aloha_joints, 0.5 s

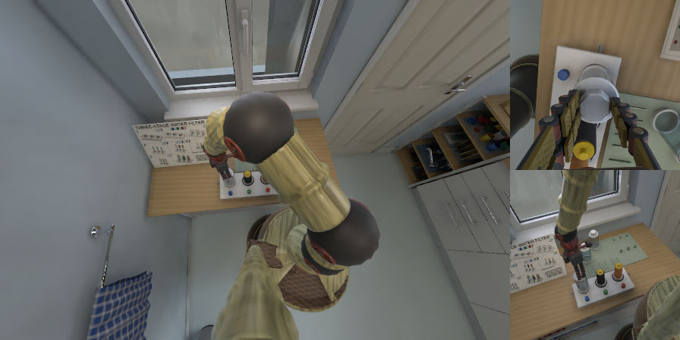R joints -57 17 38 97 0 28 -63, 309 423 213, 0 0 -100, 87 50 0, 41. Torso joints 400. Camera 30 210 1065, 35 7 -93, 20 -98 0
[-0.988, 0.296, 0.663, 1.698, -0.005, 0.482, -1.097, 0.31, 0.400]

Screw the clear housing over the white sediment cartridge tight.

[-0.990, 0.295, 0.663, 1.699, -0.005, 0.484, -1.089, 0.01, 0.400]
